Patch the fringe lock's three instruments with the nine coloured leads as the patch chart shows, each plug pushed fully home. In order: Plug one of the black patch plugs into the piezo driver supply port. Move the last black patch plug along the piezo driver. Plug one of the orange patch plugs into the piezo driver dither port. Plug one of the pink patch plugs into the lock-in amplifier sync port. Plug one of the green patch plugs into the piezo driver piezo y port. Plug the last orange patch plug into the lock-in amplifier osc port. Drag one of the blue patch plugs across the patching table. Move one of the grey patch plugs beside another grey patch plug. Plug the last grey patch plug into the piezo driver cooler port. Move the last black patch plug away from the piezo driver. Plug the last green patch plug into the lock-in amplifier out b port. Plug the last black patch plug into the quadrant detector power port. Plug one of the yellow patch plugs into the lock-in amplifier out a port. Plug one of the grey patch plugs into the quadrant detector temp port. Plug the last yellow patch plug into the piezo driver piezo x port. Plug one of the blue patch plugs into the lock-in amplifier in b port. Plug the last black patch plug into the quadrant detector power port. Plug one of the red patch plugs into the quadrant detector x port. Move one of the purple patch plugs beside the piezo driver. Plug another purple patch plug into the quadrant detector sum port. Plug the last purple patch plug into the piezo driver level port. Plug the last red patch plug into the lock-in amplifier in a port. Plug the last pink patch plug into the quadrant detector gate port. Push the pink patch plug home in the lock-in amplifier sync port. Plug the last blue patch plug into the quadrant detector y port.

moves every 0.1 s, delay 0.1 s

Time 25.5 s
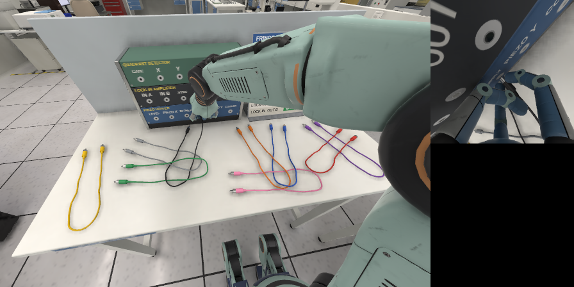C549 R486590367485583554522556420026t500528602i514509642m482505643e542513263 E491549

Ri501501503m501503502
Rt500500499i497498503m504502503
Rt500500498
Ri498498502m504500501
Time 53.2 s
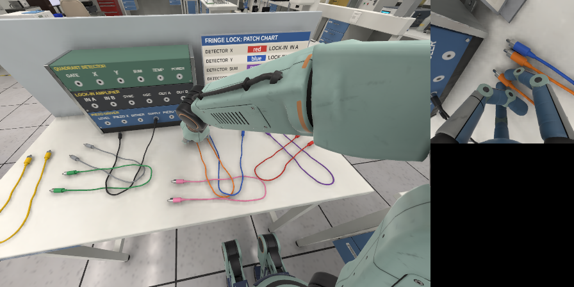C549 R478601349482585550529553420023t500528601i513507646m487507646e543511259 E491549

Rt500500501i506518504m492519504
Ri508515504m491516504
hold
hold
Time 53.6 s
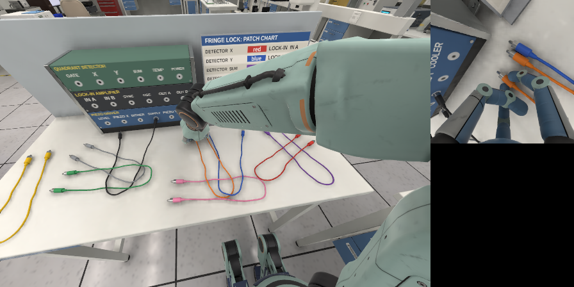C549 R478600349482584551529554421028t500528601i513513647m487513647e543511259 E491549

R501510498498500499500
R501515496497500499500
R501516496
Rt500500501i502497500m498496500
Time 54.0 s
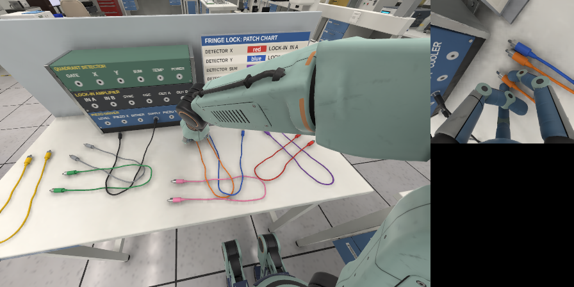C549 R478601348482585550529553420025t500528602i514510646m487510646e543511259 E491549

Ri503497501m496497501
Ri504499502m495498502
Ri505506504m493505505
Ri505513505m494511505
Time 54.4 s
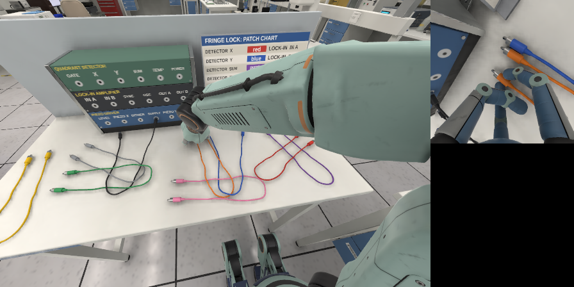C549 R479602348483585549529552420021t500528603i514501644m487502644e543512259 E491549

Ri504519506m494518506
Rt500500499i482501494m518500494
Rt500500498i482500493m519500492
hold
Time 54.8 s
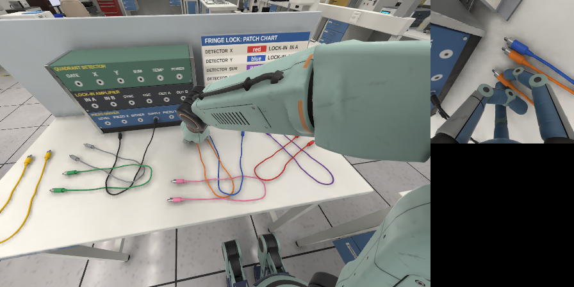C549 R479602348482585549529552420018t500528602i511503644m489502644e543512259 E491549

Ri485503495m516503494
Rm515504494
Rt500500501m515504495
hold
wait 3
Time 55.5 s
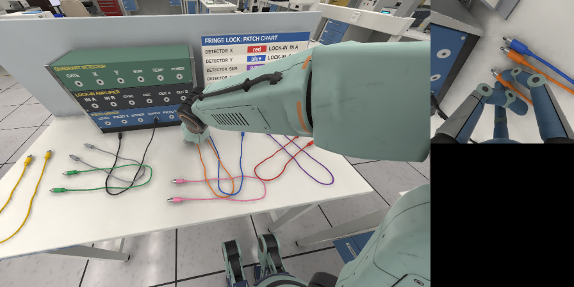C549 R479602348482585549529552420018t500528602i511501643m489501643e543512259 E491549

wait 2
R500504501
R500501501
R499498501
R499494501
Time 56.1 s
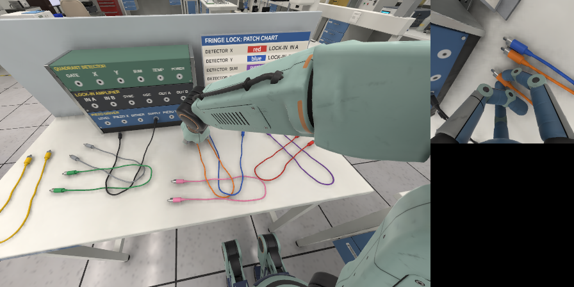C549 R479602348483586549529552419018t500528602i511503645m489503644e543511259 E491549

R499489500
R498483499t500500501i484498493
R490469498499501500500i484497492m515499493
R479455497499502499500
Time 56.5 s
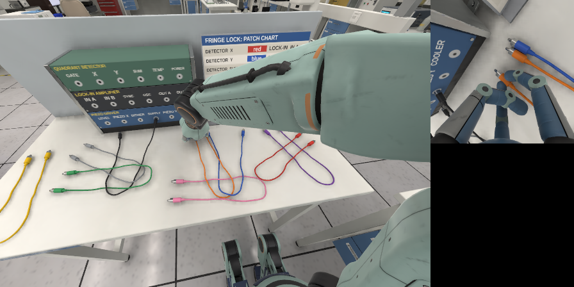C549 R478596347483586548529551419020t500528602i511507646m490505645e544511257 E491549

R465456494499503499500t500500498i483496491
R454467492499504500500
R444480490499506500500
R440492489500506500500
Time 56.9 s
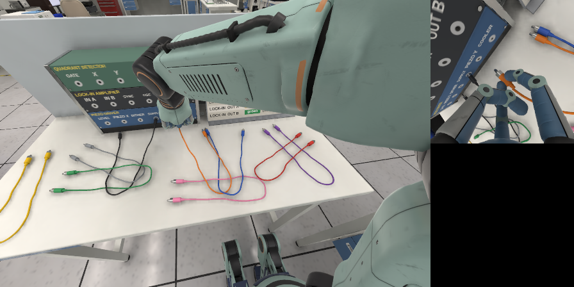C549 R462579345486587548525550417019t500528601i511506646m490505645e535514262 E491549

R438502489501506500500
R442510491501507501500
R450521500501506501500
R461529510502504501500
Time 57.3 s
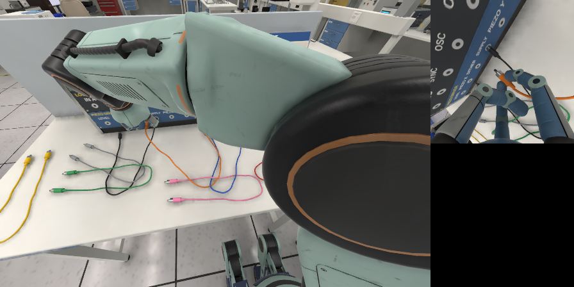C549 R436580340492587549517550415019t500528600i511506646m490505645e515523268 E491549

R477528516
R491522517501501501500
R498512511
hold
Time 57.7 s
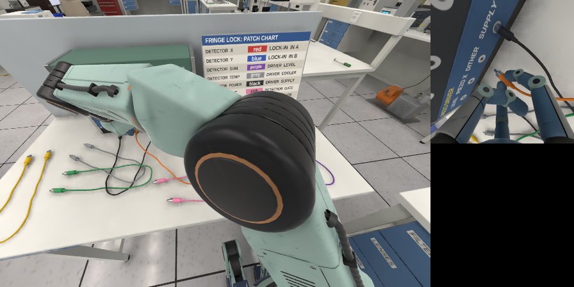C549 R427591347493586551514551415019t500528600i511506646m490505645e507530272 E491549

R500500500
hold
hold
hold
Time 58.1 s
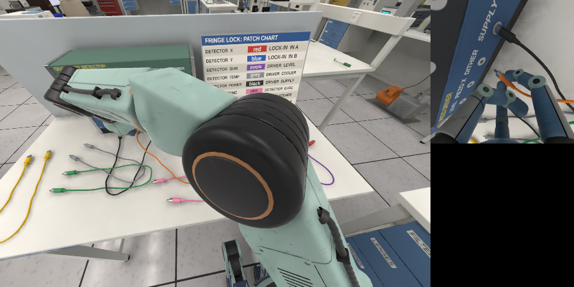C549 R427592347492586551514552415019t500528600i511506646m490505645e508529272 E491549

hold
R500500501
hold
hold
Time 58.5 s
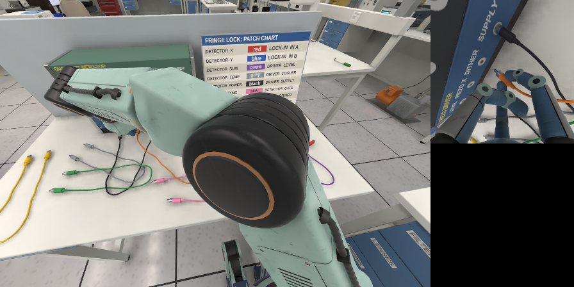C549 R427592347492586551513552415019t500528600i511506646m490505645e508530272 E491549

hold
hold
Ri492496498m508496498
Ri484491490m516492490
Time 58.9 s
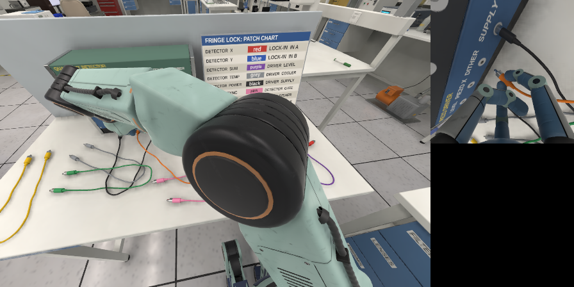C549 R427592347492586551514552415019t500528600i511506646m490505645e508530272 E491549

Rm516492489
Rt500500501m515495490
Ri484497492m514499493
Rt500500502i484499492m513501495
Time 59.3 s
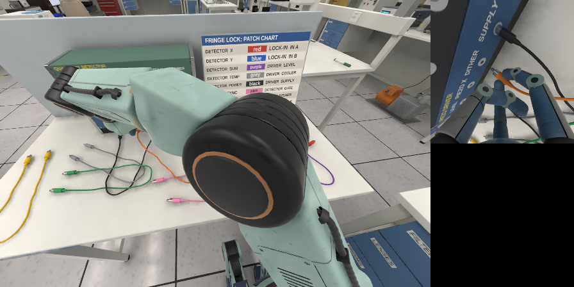C549 R427592347492586551514552415017t500528601i512501645m491499643e508530272 E491549

Rm512501495
hold
hold
hold
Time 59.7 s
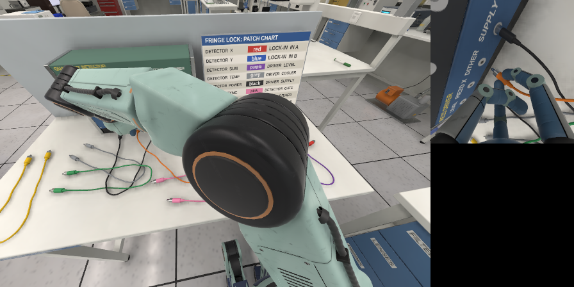C549 R427592347492586551514552415017t500528603i512502646m490499643e508530272 E491549

hold
hold
hold
hold
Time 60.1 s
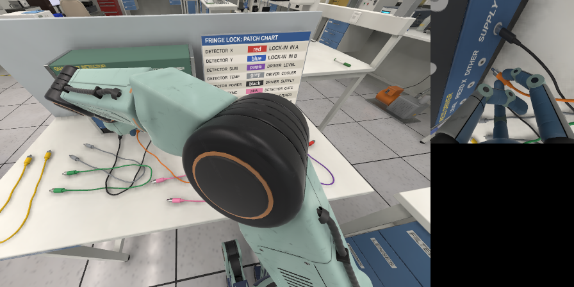C549 R427592347492586551514552415017t500529602i512502646m490499643e508530272 E491549

hold
hold
R500499501
R499498507503501501500
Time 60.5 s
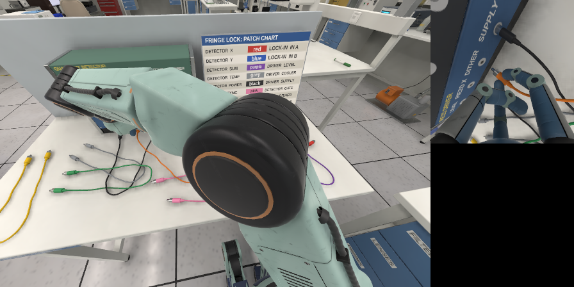C549 R427592347492586551514552415017t500528603i512502646m490499643e507530272 E491549

R497498512505502501500
R497499510504502501500
R499500506
R500499504
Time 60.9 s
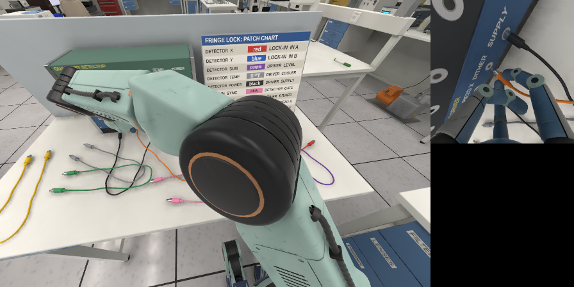C549 R426591351492583556511556418017t500529602i512502646m490499643e506531273 E491549

R499500504
R499500505
R500500505
R500500504
